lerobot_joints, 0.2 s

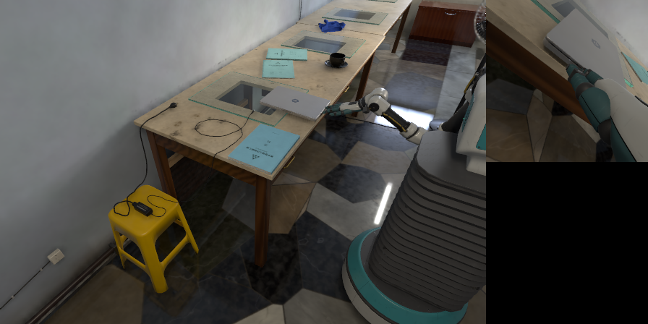R joints 14 7 112 6 -71 3, 532 -262 761, 18 0 -98, 98 0 18, 25, tips 55 104 74, 27 144 97, 5 144 111, -18 147 94, -40 123 86. Torso joints 250. Base. Camera 267 1073 1579, 42 -64 -65, -85 -53 -2
{"j1.pos": 14.1, "j2.pos": 7.2, "j3.pos": 111.6, "j4.pos": 5.5, "j5.pos": -71.3, "j6.pos": 2.8, "grip.pos": 26, "thumb_x.pos": 55.4, "thumb_y.pos": 103.7, "thumb_z.pos": 74.5, "index_x.pos": 26.6, "index_y.pos": 143.5, "index_z.pos": 97.0, "middle_x.pos": 4.6, "middle_y.pos": 144.4, "middle_z.pos": 110.7, "ring_x.pos": -17.8, "ring_y.pos": 147.4, "ring_z.pos": 94.3, "little_x.pos": -40.0, "little_y.pos": 122.8, "little_z.pos": 85.5, "t1.pos": 249.6, "forward.pos": 0.0, "left.pos": 0.0, "turn_left.pos": 0.0}

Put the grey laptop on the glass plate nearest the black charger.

{"j1.pos": 20.7, "j2.pos": 6.5, "j3.pos": 104.5, "j4.pos": 5.8, "j5.pos": -71.0, "j6.pos": 1.6, "grip.pos": 34, "thumb_x.pos": 55.8, "thumb_y.pos": 103.6, "thumb_z.pos": 74.5, "index_x.pos": 26.5, "index_y.pos": 143.6, "index_z.pos": 96.9, "middle_x.pos": 4.5, "middle_y.pos": 159.3, "middle_z.pos": 93.8, "ring_x.pos": -17.3, "ring_y.pos": 143.8, "ring_z.pos": 97.9, "little_x.pos": -40.0, "little_y.pos": 122.8, "little_z.pos": 85.6, "t1.pos": 249.7, "forward.pos": -0.1, "left.pos": 0.0, "turn_left.pos": 0.0}
